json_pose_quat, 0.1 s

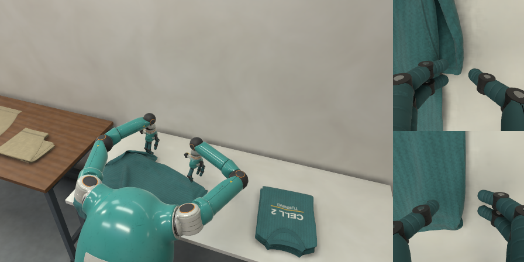R 527 -117 71, 0 0 -100, 94 -34 -1, 50, tips 0 -34 146, 12 33 147, -12 33 147. L 661 207 70, 3 -1 -100, 97 -23 4, 26, tips 0 22 145, 12 -21 147, -12 -21 147. Base. Camera -663 -497 1319, 76 24 -60, 32 -95 2
{"right": {"position": [0.527, -0.117, 0.071], "rotation": [0.003, -0.817, -0.576, 0.001], "gripper": 0.050, "thumb": [0.000, -0.034, 0.146], "index": [0.012, 0.033, 0.147], "middle": [-0.012, 0.033, 0.147]}, "left": {"position": [0.661, 0.207, 0.070], "rotation": [0.013, 0.784, 0.621, 0.012], "gripper": 0.026, "thumb": [0.000, 0.022, 0.145], "index": [0.012, -0.021, 0.147], "middle": [-0.012, -0.021, 0.147]}, "base": [0.000, 0.000, 0.000]}

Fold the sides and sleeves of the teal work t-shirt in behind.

{"right": {"position": [0.531, -0.108, 0.056], "rotation": [0.002, -0.819, -0.574, 0.000], "gripper": 0.051, "middle": [-0.012, 0.034, 0.147]}, "left": {"position": [0.662, 0.206, 0.056], "rotation": [0.013, 0.781, 0.624, 0.012], "thumb": [0.000, 0.023, 0.145]}}
